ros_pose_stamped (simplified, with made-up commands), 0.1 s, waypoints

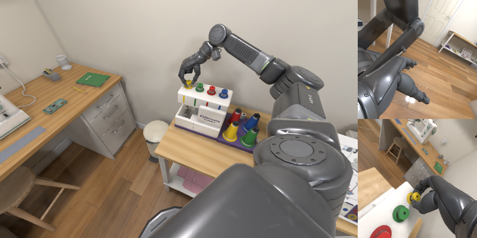R 481 -436 1024, -1 -1 -100, 67 74 -1, 18, tips 15 31 123, 24 64 125, 6 64 124, -9 40 62, -21 39 56. L -83 334 539, -77 44 -47, 51 86 -3, 96, tips 15 12 123, 21 -106 124, 4 -106 125, -13 -107 122, -28 -104 102. Base. Head -37 49. Camera 59 -49 1419, 51 -40 -76, -61 -80 1
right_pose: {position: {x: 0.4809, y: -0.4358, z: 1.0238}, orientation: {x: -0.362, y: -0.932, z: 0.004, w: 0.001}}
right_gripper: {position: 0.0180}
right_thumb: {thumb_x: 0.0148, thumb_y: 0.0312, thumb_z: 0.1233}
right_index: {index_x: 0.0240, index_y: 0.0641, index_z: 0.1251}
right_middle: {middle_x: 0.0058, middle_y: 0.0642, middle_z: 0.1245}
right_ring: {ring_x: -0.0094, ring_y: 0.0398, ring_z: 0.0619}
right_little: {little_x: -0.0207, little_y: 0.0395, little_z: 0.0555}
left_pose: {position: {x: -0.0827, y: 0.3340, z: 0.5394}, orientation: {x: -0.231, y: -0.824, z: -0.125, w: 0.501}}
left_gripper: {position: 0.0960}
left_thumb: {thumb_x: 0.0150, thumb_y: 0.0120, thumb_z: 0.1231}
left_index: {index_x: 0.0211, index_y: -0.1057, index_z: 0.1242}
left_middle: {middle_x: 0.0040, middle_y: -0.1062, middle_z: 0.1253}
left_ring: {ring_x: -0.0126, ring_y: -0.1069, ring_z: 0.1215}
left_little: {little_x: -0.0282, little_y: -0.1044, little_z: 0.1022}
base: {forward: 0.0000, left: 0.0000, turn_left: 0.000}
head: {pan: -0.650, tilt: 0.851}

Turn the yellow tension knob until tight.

right_pose: {position: {x: 0.4806, y: -0.4349, z: 1.0240}, orientation: {x: -0.623, y: -0.783, z: 0.001, w: -0.002}}
right_gripper: {position: 0.0041}
right_thumb: {thumb_x: 0.0198, thumb_y: 0.0673, thumb_z: 0.1053}
right_index: {index_x: 0.0207, index_y: 0.0433, index_z: 0.1161}
right_middle: {middle_x: 0.0055, middle_y: 0.0450, middle_z: 0.1153}
right_ring: {ring_x: -0.0094, ring_y: 0.0398, ring_z: 0.0589}
right_little: {little_x: -0.0210, little_y: 0.0405, little_z: 0.0529}
left_pose: {position: {x: -0.0826, y: 0.3341, z: 0.5395}, orientation: {x: -0.228, y: -0.827, z: -0.122, w: 0.499}}
base: {forward: 0.0010, left: -0.0004, turn_left: 0.000}
head: {pan: -0.654, tilt: 0.851}
